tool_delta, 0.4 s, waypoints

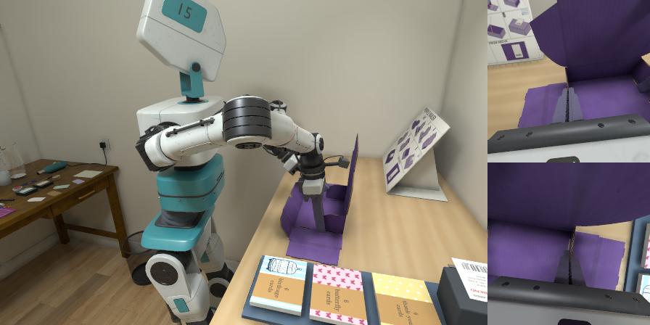R 211 481 712, 16 99 -5, -34 0 -94, 3. L 275 446 910, 72 64 -27, -34 0 -94, 3. Base. Camera 498, -1 35 94, 100 4 0

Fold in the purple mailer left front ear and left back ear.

R500502516500500499501 L494498535501498500501 B500500500
